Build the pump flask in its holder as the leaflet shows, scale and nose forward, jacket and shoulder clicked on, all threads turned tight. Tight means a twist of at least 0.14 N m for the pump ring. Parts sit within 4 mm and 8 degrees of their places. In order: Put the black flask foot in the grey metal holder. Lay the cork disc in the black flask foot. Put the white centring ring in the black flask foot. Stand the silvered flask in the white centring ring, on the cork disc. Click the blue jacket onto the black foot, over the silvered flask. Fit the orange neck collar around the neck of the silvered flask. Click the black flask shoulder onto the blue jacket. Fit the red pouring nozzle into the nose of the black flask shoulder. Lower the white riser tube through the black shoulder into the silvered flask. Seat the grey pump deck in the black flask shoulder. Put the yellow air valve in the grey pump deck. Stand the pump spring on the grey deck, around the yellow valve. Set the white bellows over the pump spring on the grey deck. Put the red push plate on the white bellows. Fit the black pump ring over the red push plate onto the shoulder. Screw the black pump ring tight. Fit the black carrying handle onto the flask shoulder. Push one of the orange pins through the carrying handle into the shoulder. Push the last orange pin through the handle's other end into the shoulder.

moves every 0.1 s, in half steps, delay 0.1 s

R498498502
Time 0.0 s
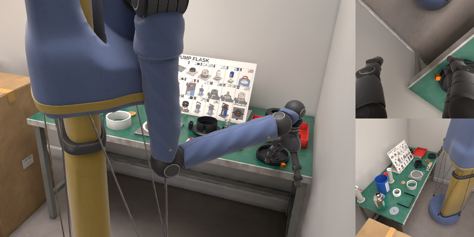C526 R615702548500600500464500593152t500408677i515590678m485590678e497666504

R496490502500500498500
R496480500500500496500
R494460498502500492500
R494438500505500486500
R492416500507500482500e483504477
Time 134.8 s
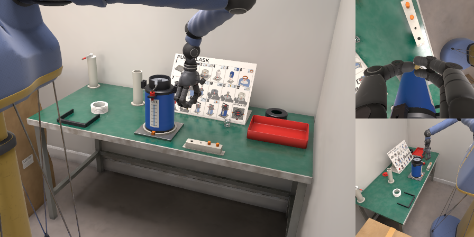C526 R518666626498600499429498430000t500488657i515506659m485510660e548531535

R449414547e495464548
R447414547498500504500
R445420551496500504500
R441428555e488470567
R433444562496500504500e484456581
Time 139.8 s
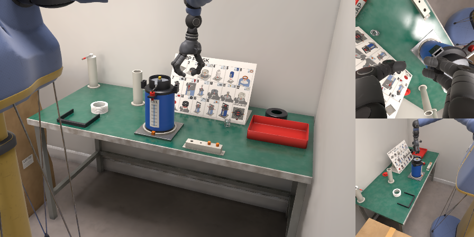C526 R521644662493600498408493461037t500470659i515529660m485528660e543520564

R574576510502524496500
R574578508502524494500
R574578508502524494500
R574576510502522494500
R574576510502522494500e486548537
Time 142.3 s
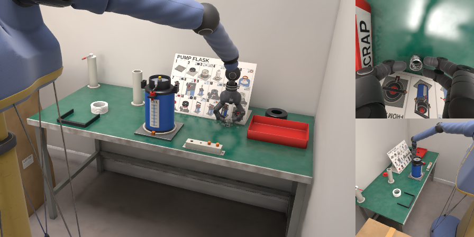C526 R576708671500600500401500517037t500470659i515529660m485529660e527561591

R498500498i500495500m500495500
Ri500495500m500495500
Rt500497500i500495500m500501500
R496496498t500498499i500499499m500500499
Rt500501498i500500499m500499499
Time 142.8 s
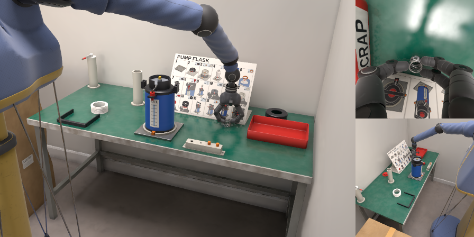C526 R576710671500600500401500517025t500475659i515522661m485523660e526562591

Rt500503499i500499499m500497500
hold
Rt500501500
Rt500501500
Rt500502499m500498499
R498494498
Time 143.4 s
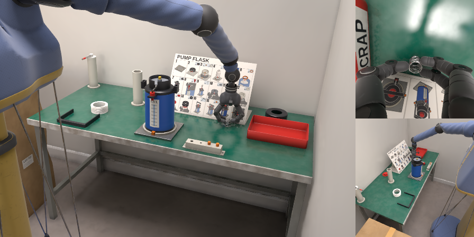C526 R576710671500600500401500517024t500475658i515521660m485522660e526562591

R496484498
R494470498i500498500m500497499
R480448495
R460430492e525452475
R445420489t500503499
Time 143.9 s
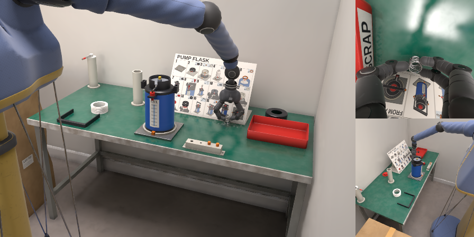C526 R574704671500600500402500517023t500476658i515521660m485522660e530558587

R431418488m500497499
R425418488498500502500i500498499
R425418488m500496499
R424418490t500504499
R425420488e511460477
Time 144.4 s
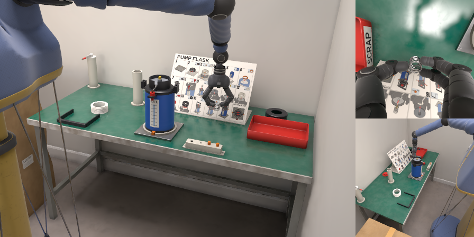C526 R557683668501600501402501517023t500476658i515520660m485522660e539542574

R425420488
R424418490
R424418490
R422418490
R423420488
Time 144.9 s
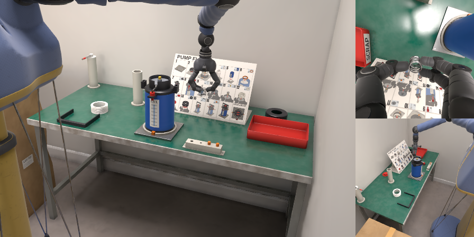C526 R538662665501600501402501517023t500476658i515520660m485522660e542532565

R423422488
R420422490496500502500e500468506
R417428488e497464510
R408436489e493450520
R403448487e489436527
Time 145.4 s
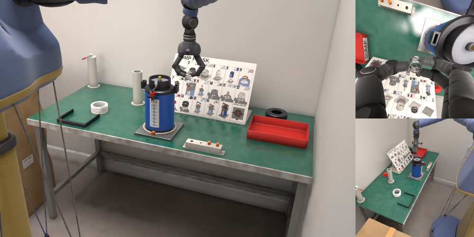C526 R517642662501600500402501518023t500476658i515520660m485522660e543523562

R397458486e486448533
R395470484e488470529
R401478485e486470533
R415488485e484470535
R444502491m500495497e491486524
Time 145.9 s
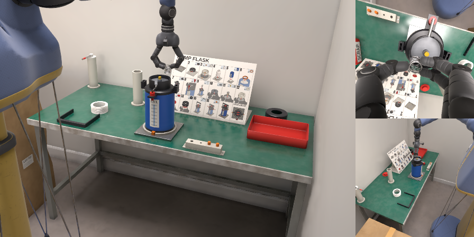C526 R492632658501600499402501518023t500476658i515520660m485522660e540510570

R474516497
hold
R498502500t500502499i500499500m500496498
hold
hold
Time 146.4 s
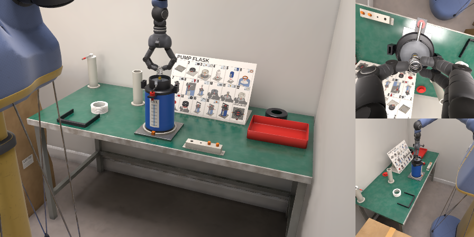C526 R485635657500600499402500518023t500476658i515520660m485522660e539509573

hold
hold
R496504496
R498512494500500502500
R498518496
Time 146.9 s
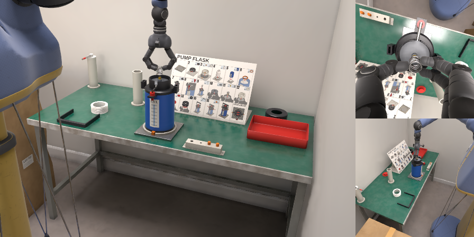C526 R485635657500600499402500518023t500476658i515521660m485522660e539509574

R498520498
R496522498
R496520498
R496518500
R498514500502500498500
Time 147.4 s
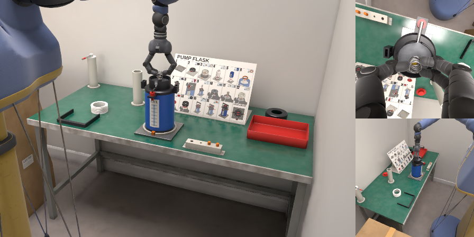C526 R485641656499600498402499518023t500476658i515521660m485522660e539513574

R498506498
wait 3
Rt500501500m500498500
Rt500500501i500499500m500499500
Rt500498500i500502500m500502500
Rt500497500i500503500m500503500
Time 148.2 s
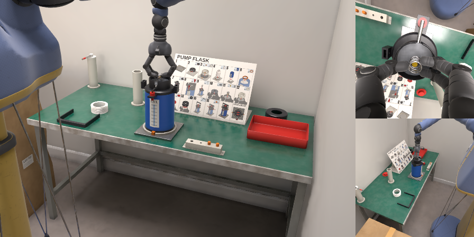C526 R485643656500600499402500518024t500475659i515521660m485522660e539514574

Rt500496499i500505500m500505500
hold
Rt500499500i500504500
Ri500502500
R496492500
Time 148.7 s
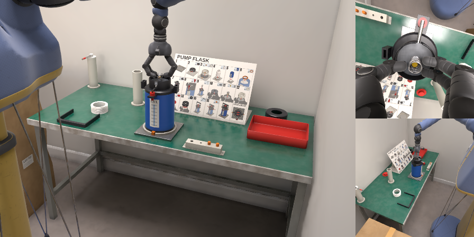C526 R485643656500600499402500517033t500471658i515526660m485527660e539514574

R496484500
R498468498
R498452498e501476490
R496452498
R496462500
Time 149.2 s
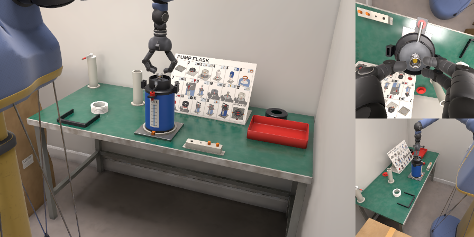C526 R485636656500600500402500517033t500471659i515527660m485527660e539511573

R498476500
R498488500
hold
hold
Rt500496503i500504503m500504503
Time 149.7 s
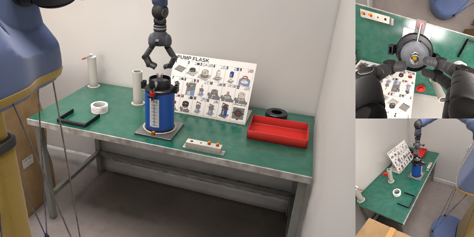C526 R485632656500600499402500517033t500471659i515527660m485527660e539508572

Rt500476512i500525512m500525512
Rt500443511i500558512m500558512
Rt500429499i500572501m500572501
Rt500439487i500560489m500560489
Rt500466487m500533488
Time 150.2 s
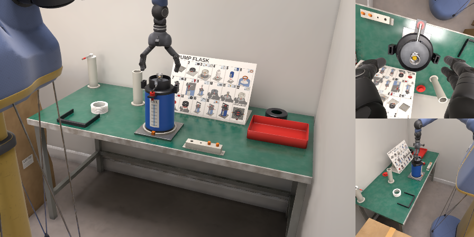C526 R485632656500600499402500517152t500407669i515592672m485592672e539508572

Rt500484492i500518491m500518491
Rt500493496
hold
R492496502t500509508i500488508m500488508
R482496507500498500500t500513511
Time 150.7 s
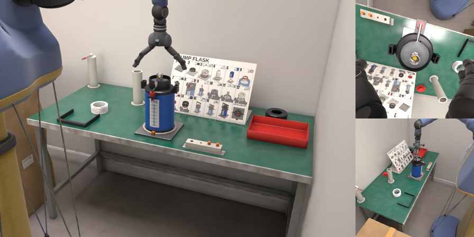C526 R485632656500600499402500518152t500381657i515618660m485618660e539508572

R463494520500494500500t500513510m500489507
R442492535500492500500t500513510i500491506m500490507e475494559
R425494546500490500500t500512508i500486509m500487508e468490572
R413498553500488500500t500512508i500486509m500487508
R409506553500488500500t500513504i500487506m500488505
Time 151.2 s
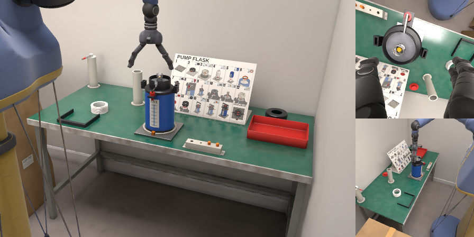C526 R471632665500600499401500511152t500402673i515598674m485598674e534507584

R409518553500488500500t500511502i500486503m500489503
R415532552502488500500i500488501m500490501e449522585
R419544550502488500500t500499500i500488500m500487501e450524579
R421554546502490500500t500498500i500489500m500488500
R426560542502490500500t500506500i500489500m500488500
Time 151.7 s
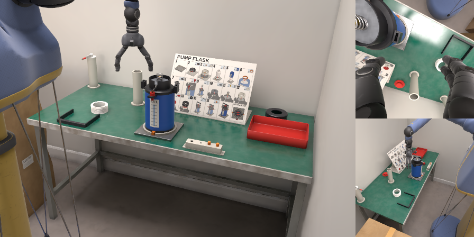C526 R449640679500600499400500500143t500413677i515577678m485578678e520510608

R430566542502490500500t500511500i500489500m500489500
R432568542502490500500t500511500i500491500m500495500e444548565
R432570540502490500500t500510500i500496500m500495500e445546561
R432568540502490500500t500509500i500498500m500496500
R432570540502492500500t500509500
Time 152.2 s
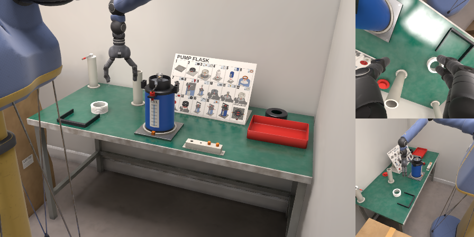C526 R430659691500600499400500491115t500427677i515564678m485566678e504522627

R432570540502492500500t500499500i500498500
R432570540504490500500t500501500i500495500m500495500
R432568540504490500500t500503500i500499500m500499500e431552546
R432568540502490500500i500499500m500498500e428550544
R432568542502490500500i500502500m500502500e426554540
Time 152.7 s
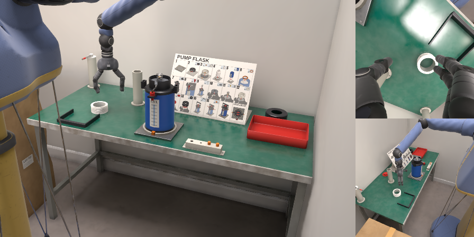C526 R412679702500600499402500482106t500433677i515561678m485562678e485536641

R436564541502492500500e424556536
R440560535502492500500e428550530
R452548528504494500500
R469532518504496500500
R485514509502498500500
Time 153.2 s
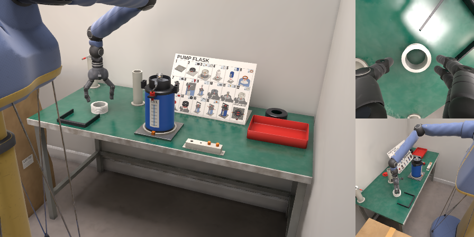C526 R397695711500600499403500475106t500435677i515563678m485563678e466549650

R494502502
R498498500
hold
hold
R498506498
R498514498
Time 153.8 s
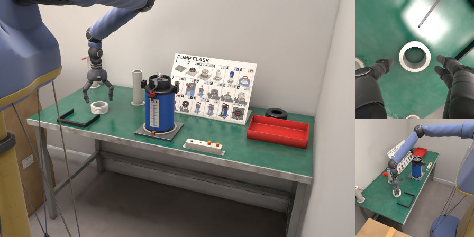C526 R396696712500600500403500474106t500435677i515563678m485563678e463551651

R498528498
R498536500
R498532498
R500518500t500504500i500497500m500496500
R498510498t500512500i500489500m500488500
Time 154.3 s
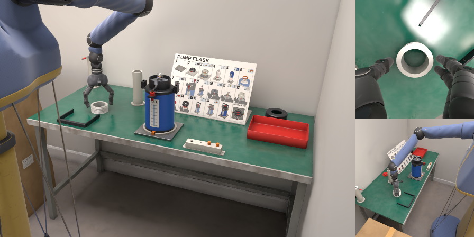C526 R396704712500600499403500474106t500435677i515563678m485563678e461556651

R498506498i500489500m500488500
R498502500t500508500i500489500m500488500
Rt500495500i500501500m500499500
Rt500499500i500499500m500498500
Rt500504500i500498500m500497500
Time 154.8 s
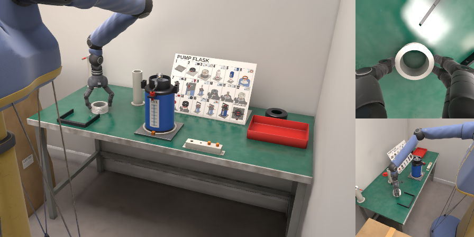C526 R396705712500600500403500474090t500441677i515554678m485554678e461557651

Ri500495500m500495500
Rt500508499i500492499m500492499
R498496498m500491499
R498484498t500508500
R500470498t500509500i500494500m500493500e504478504
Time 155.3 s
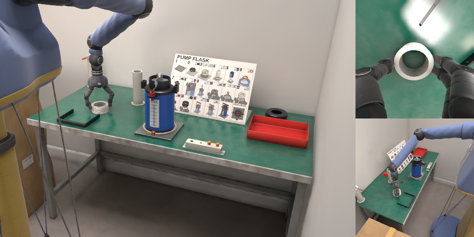C526 R396705712500600500403500474088t500441676i515552678m485552678e461557651

R515450489
R531432476
R550422465
R562422459
R566424455e572442466
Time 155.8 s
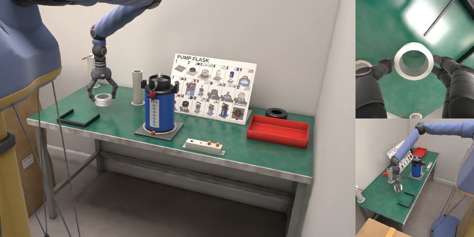C526 R404690707500600501403500474088t500441677i515552678m485552678e472547648

R566422455
R564422455
R565424453
R564422455
R566422455
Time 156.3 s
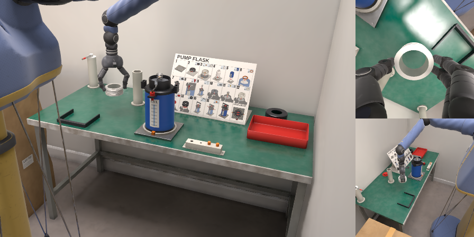C526 R422670695500600501403500474088t500441677i515552678m485552678e493531636

R566424455e557442447
R564422455
R564422455
R564420457
R566422457
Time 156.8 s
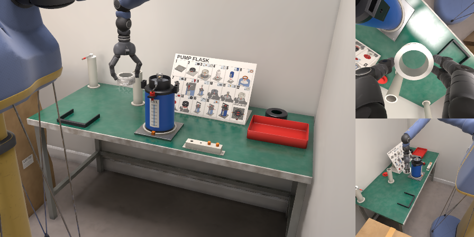C526 R441650684500600501403500474088t500441677i515552678m485552678e511516620

R566422455e548450430
R567426453e546454428
R569430454e544460424
R575438450e545468416
R579446448
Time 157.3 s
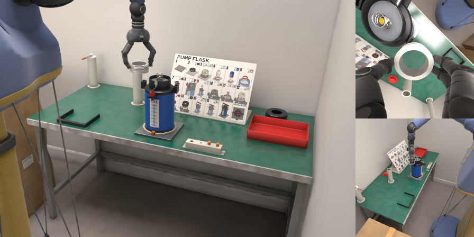C526 R460631672499600500403500474088t500441677i515552678m485552678e525503599

R583460444
R583476442
R573506450e532510430
R556534461496500498500
R529540480
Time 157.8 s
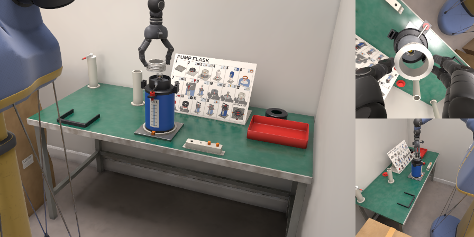C526 R481626658499600500403499474088t500441677i515552678m485552678e536500575

R506532492
R498514500
hold
hold
hold
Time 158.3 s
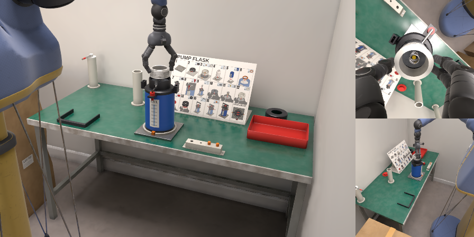C526 R484632657500600499403500474088t500441677i515552678m485552678e538504574

R498506496504500500500
R500514496504500502500
R500520496
R498522498
R496522500
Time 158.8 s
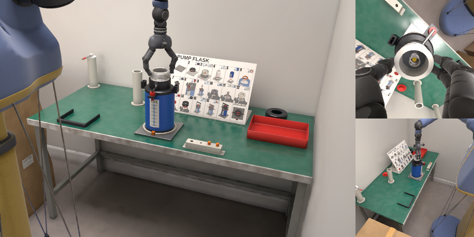C526 R485636656499600500403499474088t500441677i515552678m485552678e539506572

R496516500
R496508498502500500500
R496500498
hold
hold
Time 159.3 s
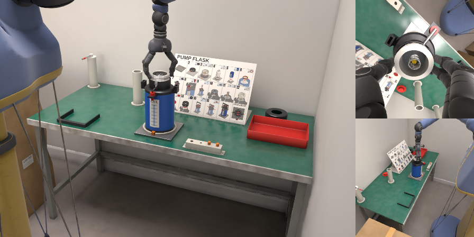C526 R484639656499600501403499474088t500441677i515552678m485552678e539509573

Rt500504500i500497500m500496500
Rt500499500i500499500m500499500
Rt500498500i500502500m500502500
Rt500498500i500503500m500503500
Rt500497500i500504500m500504500
Rt500495500i500508500m500508500
Rt500497500
Rt500499500i500505500m500505500
Rt500501500
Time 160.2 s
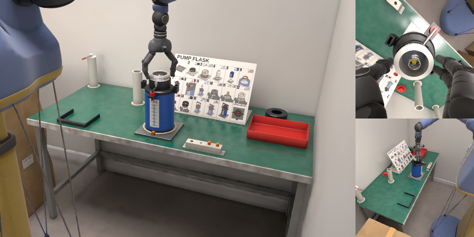C526 R484639656499600501403499474103t500435677i515561678m485561678e539509573

hold
R496492498e498494502
R496482498
R496464500
R498448498
R498444500
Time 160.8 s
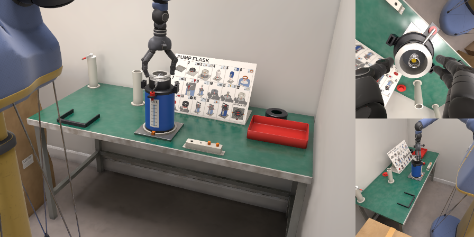C526 R484636656499600501403499474103t500436677i515562678m485562678e539506572

R496458498
R498476498
R498488500
hold
hold
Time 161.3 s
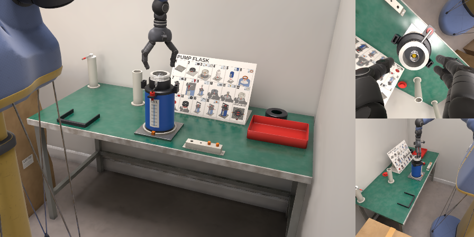C526 R484627656499600501403499474103t500436677i515562678m485562678e539503570

hold
B500499501
B502494503
B506486507
B509479511
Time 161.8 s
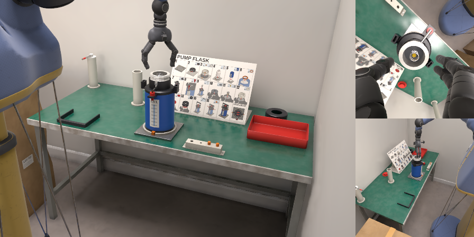C526 R484627656499600501403499474103t500436677i515562678m485562678e540503570

B511473514
B513467517
B515462519
B517458521
B518456522
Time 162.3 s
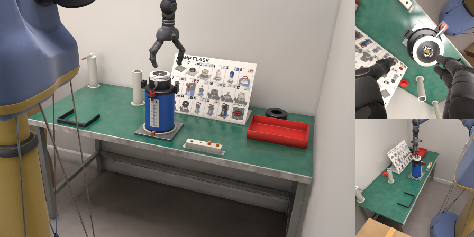C526 R495627665499600501405499469103t500436677i515562678m485562678e554503582

B518456523
B518456522
B517458521
B516461520
B514465518
